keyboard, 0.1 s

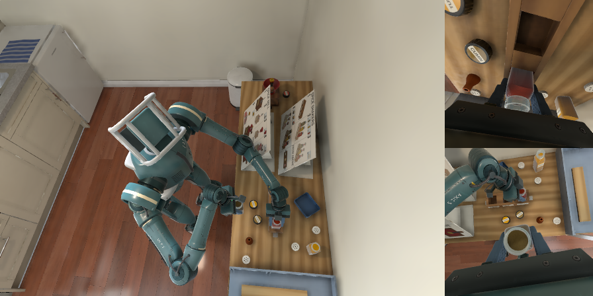R -36 1090 306, 42 91 0, 4 -2 -100, 45. L 142 1311 277, -4 90 -43, 100 0 -9, 45. Base. Camera 2192, -9 87 48, 100 10 0

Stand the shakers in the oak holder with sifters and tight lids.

R> x10 L> z18
